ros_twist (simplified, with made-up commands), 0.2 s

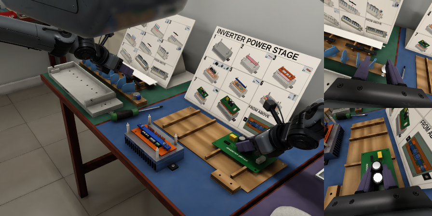R 414 -92 38, 12 76 -64, 99 -15 0, 26. L 394 420 128, 77 0 -64, 0 -100 0, 42. Base. Camera -281 -431 601, 62 60 -51, 70 -72 -1

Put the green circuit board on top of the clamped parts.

right_twist: {linear: {x: 0.001, y: 0.001, z: 0.050}, angular: {x: 0.00, y: 0.00, z: 0.00}}
right_gripper: {position: 0.000}
left_twist: {linear: {x: 0.000, y: 0.000, z: 0.000}, angular: {x: 0.00, y: 0.00, z: 0.00}}
left_gripper: {position: 0.043}
cmd_vel: {linear: {x: 0.000, y: 0.000}, angular: {z: 0.00}}
